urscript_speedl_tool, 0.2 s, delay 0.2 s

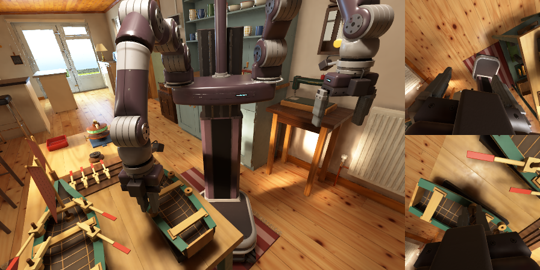R -163 384 348, -1 100 1, -99 -1 11, 19. L 350 210 453, 0 100 0, -100 0 4, 94. Base. Camera 519, -3 46 89, 100 6 0

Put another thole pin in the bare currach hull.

speedl(in_tool([0.000, 0.000, -0.022, 0.00, 0.00, 0.00]), a=5) # right
rq_move(204) # right
speedl(in_tool([0.000, 0.000, 0.000, 0.00, 0.00, 0.00]), a=5) # left
rq_move(0) # left
set_base([0.000, 0.000, 0.00])
